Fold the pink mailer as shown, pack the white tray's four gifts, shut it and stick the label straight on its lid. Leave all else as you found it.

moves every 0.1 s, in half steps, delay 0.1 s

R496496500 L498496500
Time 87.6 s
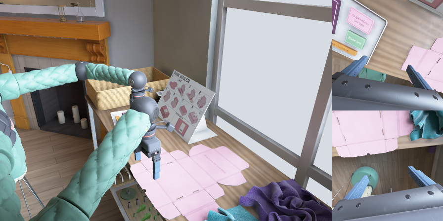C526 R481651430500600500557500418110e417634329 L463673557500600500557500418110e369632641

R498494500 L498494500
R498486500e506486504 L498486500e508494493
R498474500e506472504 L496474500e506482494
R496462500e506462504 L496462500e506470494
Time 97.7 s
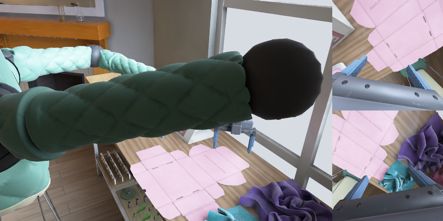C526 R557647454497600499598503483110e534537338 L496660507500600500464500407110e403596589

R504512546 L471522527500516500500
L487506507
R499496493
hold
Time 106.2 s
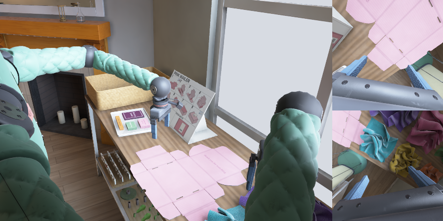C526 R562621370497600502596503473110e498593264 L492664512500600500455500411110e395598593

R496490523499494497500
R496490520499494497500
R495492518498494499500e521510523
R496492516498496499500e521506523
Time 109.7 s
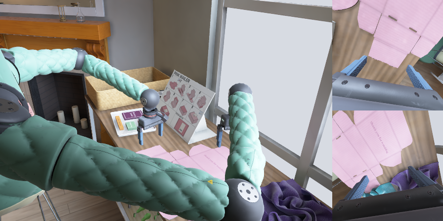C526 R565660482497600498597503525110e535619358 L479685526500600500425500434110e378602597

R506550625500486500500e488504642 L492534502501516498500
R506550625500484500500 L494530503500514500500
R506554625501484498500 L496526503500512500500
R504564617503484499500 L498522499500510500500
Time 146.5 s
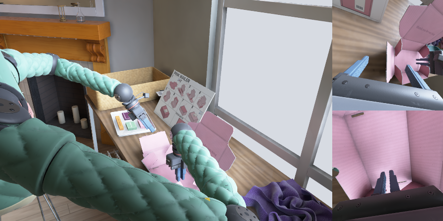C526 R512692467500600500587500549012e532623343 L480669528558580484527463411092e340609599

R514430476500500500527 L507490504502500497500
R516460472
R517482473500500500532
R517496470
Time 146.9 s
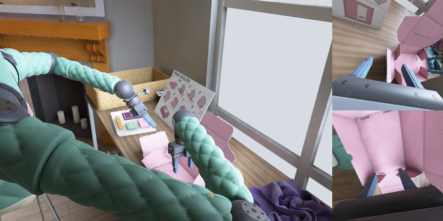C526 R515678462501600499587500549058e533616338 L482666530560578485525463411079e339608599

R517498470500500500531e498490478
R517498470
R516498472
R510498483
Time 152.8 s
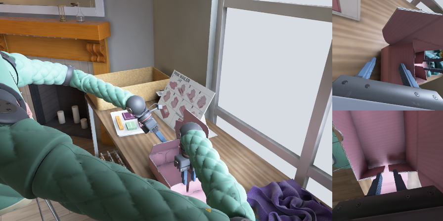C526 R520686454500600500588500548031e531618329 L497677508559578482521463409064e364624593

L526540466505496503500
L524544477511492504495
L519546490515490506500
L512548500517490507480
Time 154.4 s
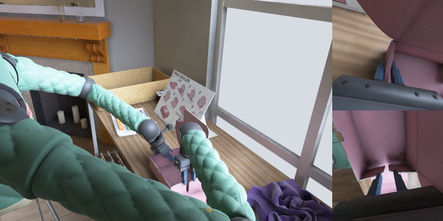C526 R520686454500600500588500548032e531618329 L504697506546586521544499410014e389636581

L499500502502500501485
hold
hold
R498526492497500501500
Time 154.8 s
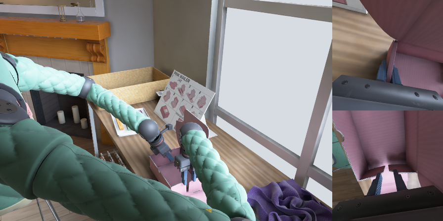C526 R520687454500600500588500548032e531618329 L504698506546586521543500410009e389636581

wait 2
L498508499500498500506
L499516497
L499526497
L499530497
R497524494 L501530498500498500504
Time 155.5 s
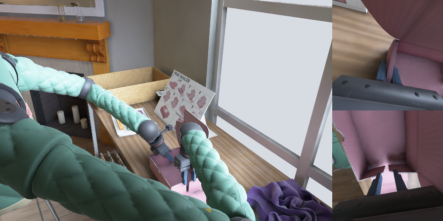C526 R520687454500600500588500548032e531618329 L504699506545587522543500410010e389637581

L501530498
L503528499
L503528499
hold
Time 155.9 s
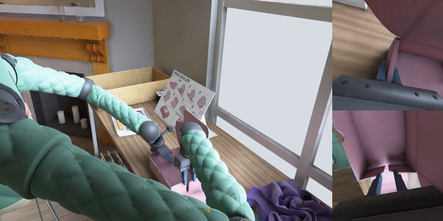C526 R520687454500600500588500548032e531618330 L503700506543588521544500410010e389638580

hold
hold
hold
R496496486497504501513 L503518499e502506497
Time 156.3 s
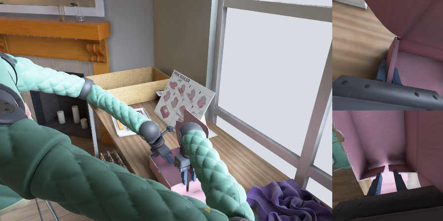C526 R520687454500600500588500548032e531618330 L503701506543588521544500410009e389638580

R497470476497510501525 L503510499
R503456454498530499500 L503504499
R510450437501548498516e488474443 L502496501
R510468432501558498500e484480438 L496496507
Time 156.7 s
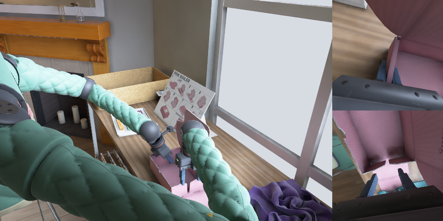C526 R521681448500600499594500535064e530616325 L504700506543588521544500410009e390637581

R506486444500560500508 L490496515
R500502470500558500500 L480500528502498497500
R496508495500558500509 L473500540
R491514516499558502500 L467502551501498498500
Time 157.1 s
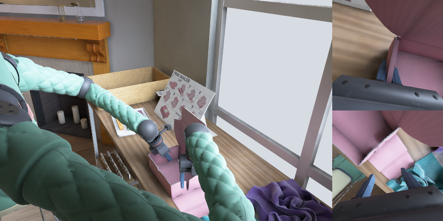C526 R523679439500600500600500493080e527614313 L501700510544587522545500411009e386636582

R489518528499558502509 L467500555501496498500e456482521
R489520533502558501500 L469500551e462480520
R491524532502560501509 L472500546502498497500
R495526525502558501500 L477500533
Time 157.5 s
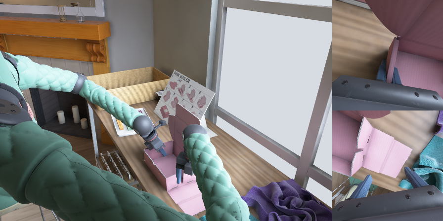C526 R521683444499600500588501452098e526619317 L495700520543587523547500412009e377632587

R497530517502558501509e496530520 L485502524
R504536505502560501500e492528507 L492506514
R508544498502558501500e487530502 L497512505502500497500
R505556496502540501500 L500518500
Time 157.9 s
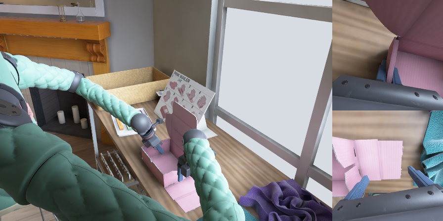C526 R521690447498600502560503420108e525625320 L492700524542588523548500412009e372631589

R502558501500520500500 L500522500
R497542501 L499524502
hold
R500500500501500498500
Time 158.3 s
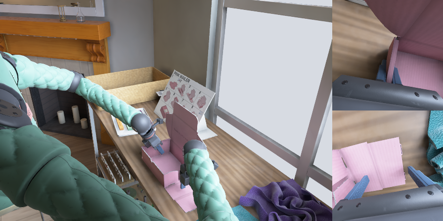C526 R522700446498600502548503412108e522631320 L492700524542588523548500412009e372631589

hold
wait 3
R499496502
R498496503
hold
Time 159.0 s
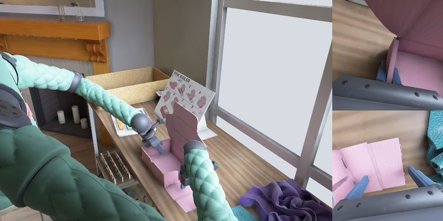C526 R522700447499600503548503412108e522631320 L492700524542588523548500412009e372631589

hold
hold
R503508506500498500500
R507518513
R502514517
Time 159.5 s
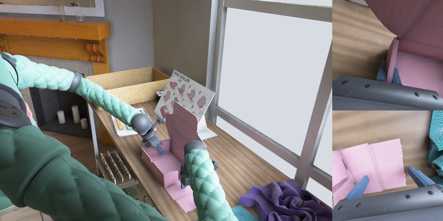C526 R523701448498600503549503413108e522632321 L492700524542588523548500412009e372631589

R495502518
R493492512
R495486504
R495482504
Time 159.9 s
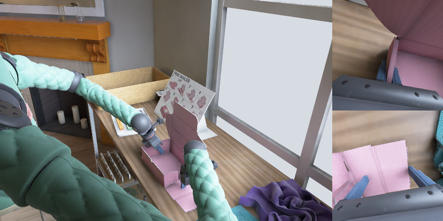C526 R523702450499600502548502413110e523633324 L492700524542588523548500412009e372631589

R495484504
R495492504
R496500503
R500504496
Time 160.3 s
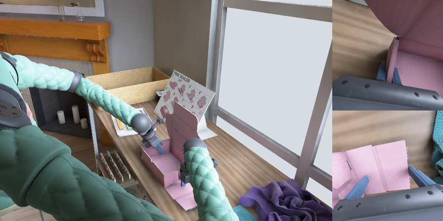C526 R522700450499600502549502413110e523632324 L492700524542588523548500412009e372631589

R503506490
R502510492
R499514497502500501500
R496506507503500502500
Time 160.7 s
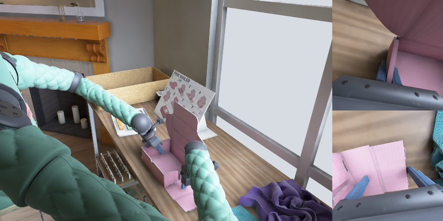C526 R523702449498600502549503413108e522633322 L492701524542588523548500412009e372631589

R493496512507500504500
R494486510514500508500
R494478506519500511500
R496472503523498513500e492490468
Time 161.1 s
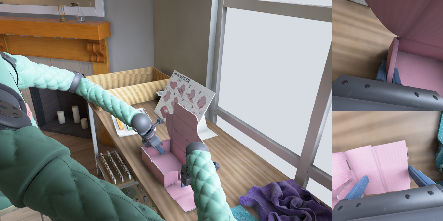C526 R523701450495599509548510413109e522633321 L492701524542588523548500412009e372631589

R496470503524498511500
R495462504527500508500
R493456505529500505500
R489452508532498500500
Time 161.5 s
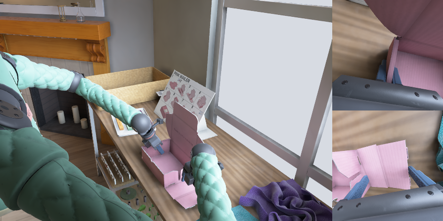C526 R523694450488596526547529417110e519631312 L492701524542588523548500412009e372631589

R484450512533498491500
R479448518530498480500
R475448525523498471500
R474448531518498471500 L499522502
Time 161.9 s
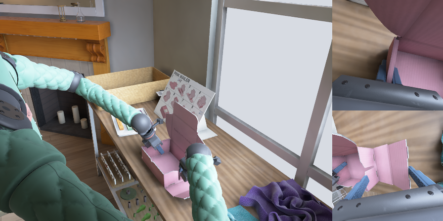C526 R520685452496589545552540425109e516629303 L492701524542588523548500412009e372631589

R473446536515500474491
R473448540509500480500
R473454544502502485476e522510551
R473462553492506486500
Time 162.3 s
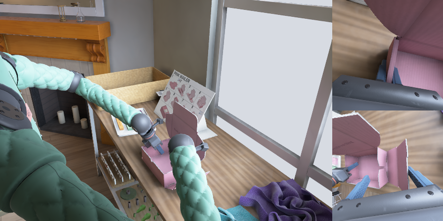C526 R515674459511585552559537428092e516631304 L492701524542588523548500412009e372631589

R472470562482510488485
R469482568476512486500
R465490575474514485490
R463500575476512486500e526522652
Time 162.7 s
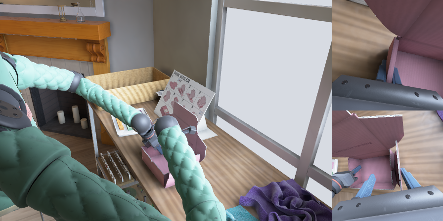C526 R509669472523589540556521420062e522635325 L492701524542588523548500412009e372631589

R464506569479510488500e517516638
R477506542488506493500
R490502515
hold
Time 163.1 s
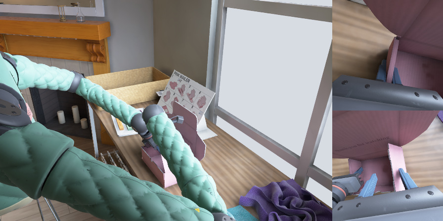C526 R504671483531591527552507415061e526638350 L492701524542588522548499412009e372631589

R497498498500500500500
R498500499
hold
hold
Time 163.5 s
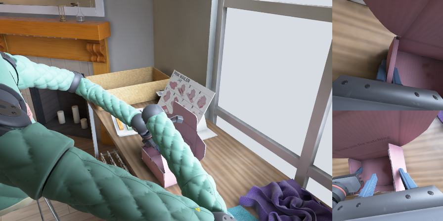C526 R503670484532591527552507415061e526638352 L492701524542588522548499412009e372631589

R513492473510494506500
R526488446519490511514
R537490420524488514500
R538500416524488514535e471472349
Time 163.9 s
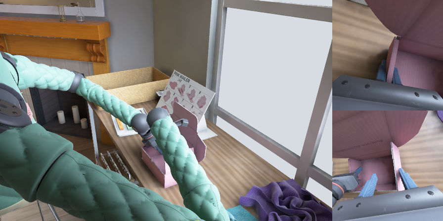C526 R507669477526590535555516418060e525637340 L492701524542588522548500412009e372631589

R540514412524488514500e462466346
R540524412523488513518e454464356
R546514418517492507500e459460376
R551498425511496501500e468454405
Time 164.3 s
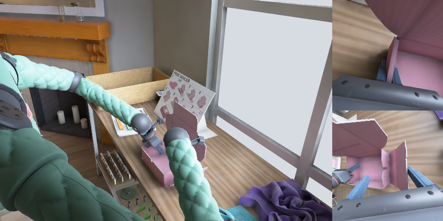C526 R515672459514585551559534427104e518631309 L492701524542588522548500412009e372631589

R555492430508498498500
R557494431506498497493
R559500430504500493500
R559506435504500493480
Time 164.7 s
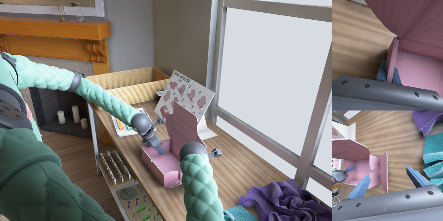C526 R528671444514581556561538430097e511621290 L492701524542588523548500412009e372631589

R551526448503500495500
R543546469503500495485
R527568497501500494500
R508570523e509540530
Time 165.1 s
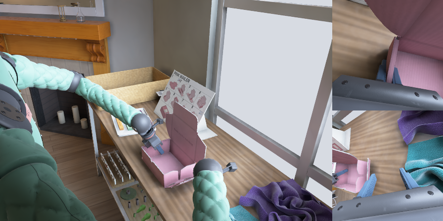C526 R538679434518579558562537431065e506616280 L492701524541588523548500412009e372631589

R477534554501500498500e518544549
R453486577e526544560
R436456590e529546571
R436452590e532544577
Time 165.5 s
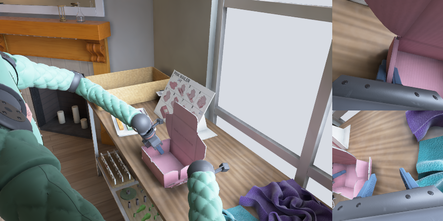C526 R533683446519579559563536431065e509624288 L492701524541588523548500412009e372631589

R437460593e532546586
R441476591e528550593
R448490586e521550590
R460504572e515544579
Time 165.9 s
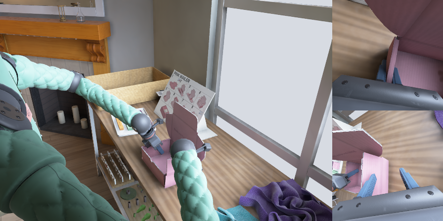C526 R520677465519579559563536431065e514633305 L492701524541588522548500412009e372631589

R472520558e508538564
R481532551
R488540542495504497500
R496546532488508493495
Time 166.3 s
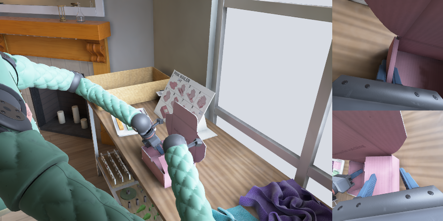C526 R516682476519579558563536431065e516642318 L492701524541588522548500412009e372631589

R503546520486510492500
R510548510484510491480
R512542500481512489500
R510540494476514486490
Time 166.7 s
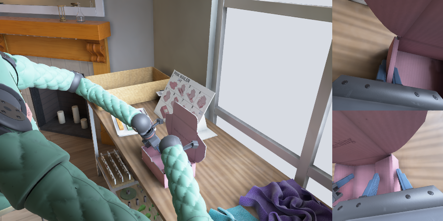C526 R517691480528583548559525423046e516648328 L492701524541588523548500412009e372631589

R508530493477514487494
R505524496479514488496e507508545
R506514494481514489500
R507510492483512490480
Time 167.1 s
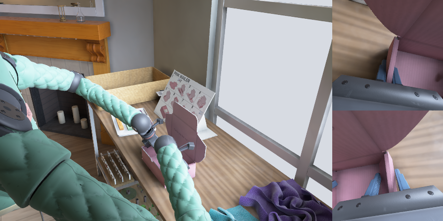C526 R518697479539586532553507415035e516651336 L492701524541588523548500412009e372631589

R504506493490506494500
R503506490495502497490
R504506489497500498490
R506506485497500498490
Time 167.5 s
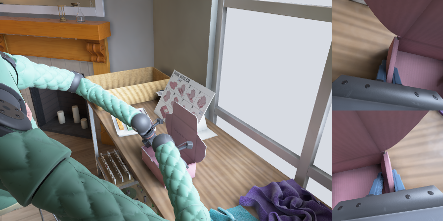C526 R519697478543586526549501413026e517651341 L492701524541588523548500412009e372631589

R508506486
R508506486494502499490
R507506488494502499490
R506508490495500497490
